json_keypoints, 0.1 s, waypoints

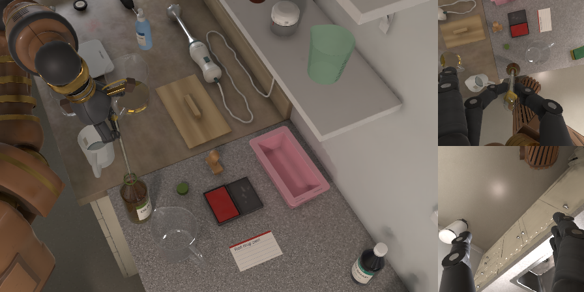R 435 -370 311, 0 0 -100, 0 100 0, 126, tips 0 -75 145, 23 74 147, 0 74 147, -23 74 147. L 229 388 415, 19 18 -97, 50 -87 -6, 5, tips 0 13 145, 23 -88 140, 0 -10 146, -23 -88 140. Camera 633 -111 1257, -18 53 -83, 94 34 1
{"right": {"points": [434.8, -369.9, 430.8, 434.8, -442.8, 310.7, 434.8, -296.7, 310.9], "thumb": [0.0, -75.3, 145.1], "index": [23.0, 73.6, 146.7], "middle": [0.0, 73.6, 146.7], "ring": [-23.0, 73.6, 146.7]}, "left": {"points": [206.6, 366.9, 530.4, 235.6, 377.6, 413.8, 223.2, 399.2, 415.3], "thumb": [0.0, 12.5, 144.7], "index": [23.0, -88.4, 140.4], "middle": [0.0, -10.2, 146.1], "ring": [-23.0, -88.4, 140.4]}}

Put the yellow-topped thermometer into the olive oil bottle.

{"right": {"points": [434.9, -370.0, 406.1, 435.0, -442.8, 286.0, 435.0, -296.7, 286.2]}, "left": {"points": [206.8, 366.8, 505.3, 234.6, 379.8, 388.8, 224.7, 397.1, 390.1], "thumb": [0.0, 5.3, 141.7], "index": [23.0, -89.2, 140.0], "middle": [0.0, -0.7, 142.3], "ring": [-23.0, -89.2, 140.0]}}
